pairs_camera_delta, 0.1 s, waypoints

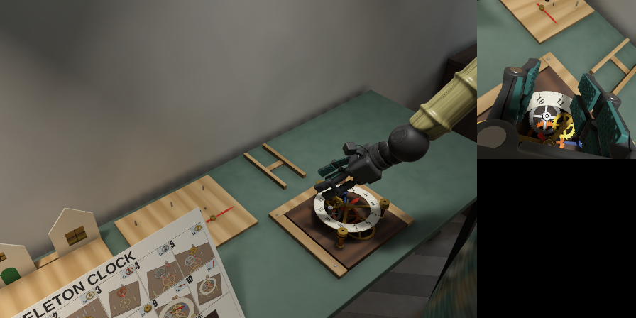R 227 60 1110, -66 42 62, 29 -62 73, 50. Base. Camera 918, -3 -77 -64

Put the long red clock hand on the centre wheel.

position x=-20 y=+6 z=+2 rotation rx=-1.0 ry=-0.7 rz=-5.1 | base forward=+0 left=+0 turn_left=+0.0
